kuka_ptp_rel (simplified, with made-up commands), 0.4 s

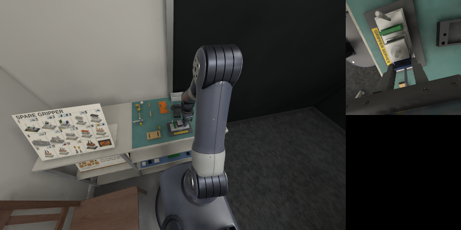R joints 8 36 105 1 39 -98, 437 -40 81, 0 0 -100, 100 -1 0, 35. Torso joints 514. Base. Head -13 52. Camera 14 151 733, 60 -15 -79, -23 -97 1

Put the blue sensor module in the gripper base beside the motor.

PTP_REL {A1 -0.10, A2 -0.02, A3 0.15, A4 -0.21, A5 -0.24, A6 0.27}
GRIP(50.0)
